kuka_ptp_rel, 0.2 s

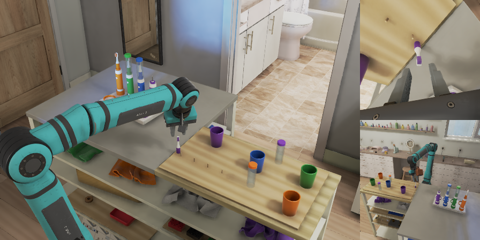R joints 18 -16 114 18 75 -68, 517 -80 988, 23 24 -94, -72 69 0, 32. Base. Camera -548 -732 1856, 72 43 -55, 51 -86 -1

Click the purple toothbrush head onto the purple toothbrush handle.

PTP_REL {A1 -0.12, A2 0.09, A3 1.71, A4 0.15, A5 -1.75, A6 -0.47}
